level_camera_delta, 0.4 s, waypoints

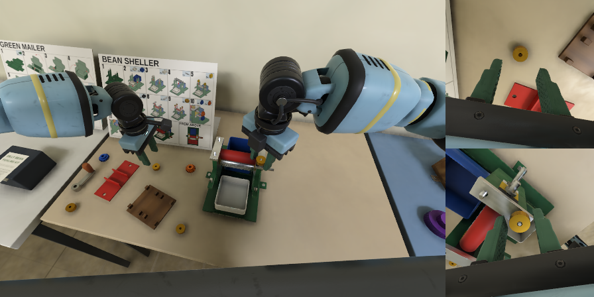R 96 378 275, 0 100 0, 65 0 -76, 34. L -233 472 362, 0 100 1, -21 1 -98, 46. Base. Head -3 50. Camera 1349, 0 77 64, 100 0 0

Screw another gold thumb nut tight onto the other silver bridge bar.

R500476498500463500500 L500533499 B500500500
